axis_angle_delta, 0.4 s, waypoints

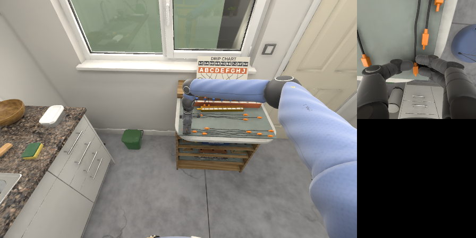R 832 -44 861, 0 1 -100, -100 1 0, 7, tips 0 -18 159, 15 7 161, -15 16 160. Base. Camera 140 -3 1712, 68 2 -73, 2 -100 0

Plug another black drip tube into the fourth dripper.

position: 0.0 -0.1 2.4; gripper: 0.0; thumb: 0.0 0.7 -0.3; index: 0.0 -0.4 -0.2; middle: 0.0 -0.5 -0.2
base: 0.0 0.0 0.0
